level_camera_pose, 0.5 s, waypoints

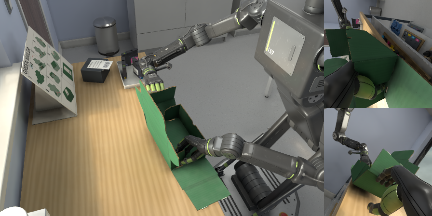R -13 771 909, 18 69 -70, 18 -72 -67, 56, tips 15 11 124, 21 82 125, 4 83 125, -13 83 122, -28 85 109. L 64 818 634, -67 72 -19, 27 0 -96, 0, tips 17 -38 124, 21 -53 126, 4 -49 123, -12 -46 120, -27 -48 109. Base. Camera 1641, -1 66 75, 100 1 0
R497693477518569430518428433056t500500500i500500500m500500500r500500500l500500500 L516704409433572481527500404000t500500500i500500500m500500500r500500500l500500500 B500500500

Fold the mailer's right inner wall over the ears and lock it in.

R497692475516568429520427434057i500501500 L517709409436573477525491404000t500483494i500511496
